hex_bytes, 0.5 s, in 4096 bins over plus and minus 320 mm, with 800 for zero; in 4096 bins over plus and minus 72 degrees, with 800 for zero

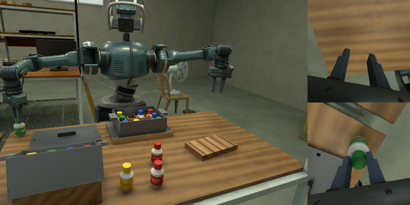R -604 405 867, -1 100 1, -88 -1 48, 27. L 358 267 1066, 0 100 1, -100 0 -3, 33. Base. Camera 492, 2 32 95, 100 -6 0

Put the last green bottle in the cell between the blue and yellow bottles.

8018027877FF8007F9CF8800800800800800800B3E800800800
